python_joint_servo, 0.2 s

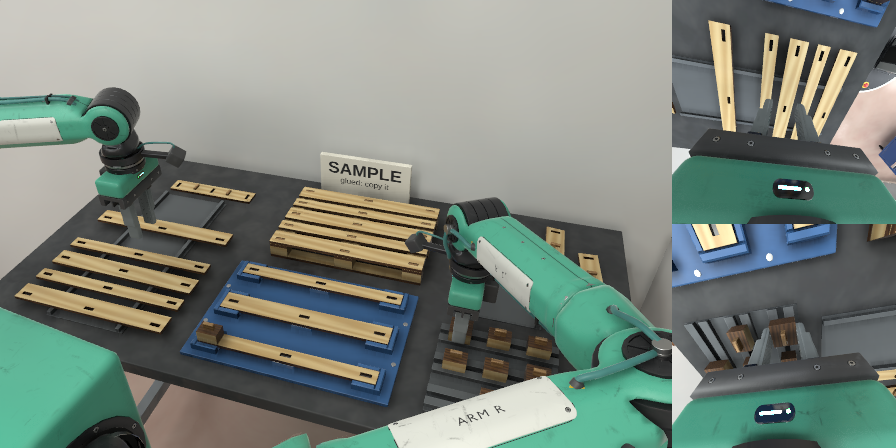R joints 100 54 -110 93 -85 77 -59, 620 -356 29, 0 0 -100, 99 11 0, 35. L joints 98 47 -91 111 96 -92 -20, 542 205 128, 0 0 -100, -99 -11 0, 34. Torso joints 548. Base. Camera -54 -440 731, 73 33 -60, 40 -91 -1
right.servo_j([1.740, 0.938, -1.927, 1.626, -1.480, 1.347, -1.023])
right.gripper.move(0.035)
left.servo_j([1.707, 0.820, -1.597, 1.931, 1.678, -1.600, -0.348])
left.gripper.move(0.034)
torso.move(0.548)
base.move(0.000, 0.000, 0.000)

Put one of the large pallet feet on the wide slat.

right.servo_j([1.749, 0.939, -1.921, 1.627, -1.474, 1.360, -1.023])
right.gripper.move(0.001)
